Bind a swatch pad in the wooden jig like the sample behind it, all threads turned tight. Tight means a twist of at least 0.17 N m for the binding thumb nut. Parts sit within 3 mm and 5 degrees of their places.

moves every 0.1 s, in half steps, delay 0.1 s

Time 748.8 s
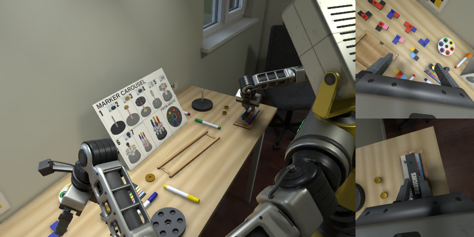C533 R588664518529585543583500444025e643603490 L431625345450587506513500599110e497607289

R490502527
R493506519500498502500
R497510510
R500510504
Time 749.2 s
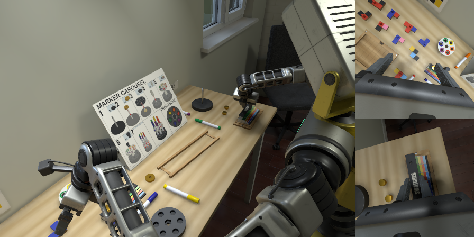C533 R586665523528586543583501445025e641604490 L431625345450587506513500599110e497607289

R500510500
R500510500
R500512500
R498512502
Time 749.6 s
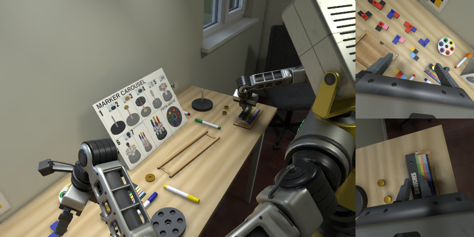C533 R586667523528586543584501445025e641605490 L431625345450587506513500599110e497607289

R498510502
R500504498
R502502496
R504502500
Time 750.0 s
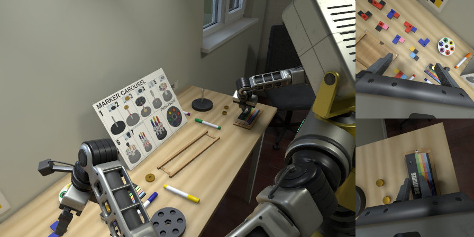C533 R586669523528586543584501445025e640605490 L431625345450587506513500599110e497607289

R502500504
R500500502
R496500500
R498500498
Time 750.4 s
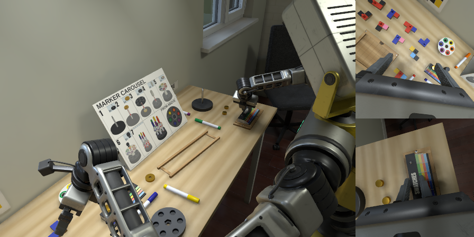C533 R586669523528586543584501445025e641605490 L431625345450587506513500599110e497607289

R502500496
R502502498
Re496492502
R500502502
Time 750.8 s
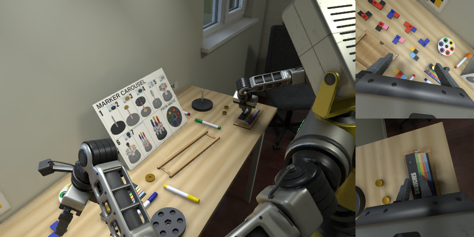C533 R586669523528586543583501445025e640605490 L431625345450587506513500599110e497607289

hold
hold
hold
R500500500500500500510
R500500500500500500508
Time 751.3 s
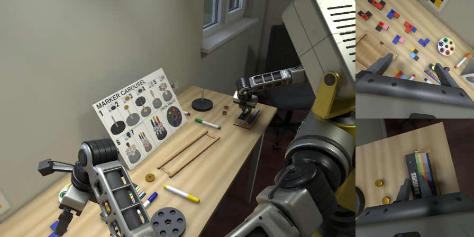C533 R586669523528586543584501445025e640604491 L431625345450587506513500599110e497607289

hold
hold
R498490500
R496470500500498500500
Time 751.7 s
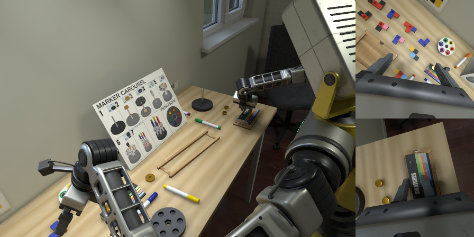C533 R586669523528586543583501445033e640604491 L431625345450587506513500599110e497607289

R488456501500490500500
R480456504500478498500
R467466509502468498500
R453478510502466498500
